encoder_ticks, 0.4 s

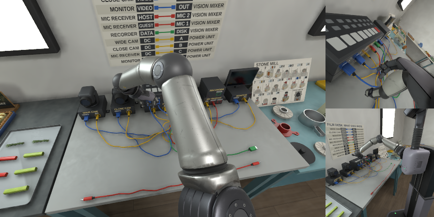R joints 126 31 10 74 113 79 -33, 501 -417 140, 10 -11 -99, -64 -77 1, 42, tips 12 9 106, 18 72 107, 5 54 100, -8 34 55. Torso joints 826. Base. Head -49 45. Camera 105 -64 641, 46 -53 -71, -75 -66 0
3486,2405,2164,2893,3336,2943,1671,42,12,9,106,18,72,107,5,54,100,-8,34,55,826,0,0,2048,1491,2560

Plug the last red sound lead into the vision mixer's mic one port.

3486,2405,2164,2893,3336,2943,1671,60,13,-10,104,13,89,104,4,37,66,-8,34,55,826,0,0,2048,1491,2560
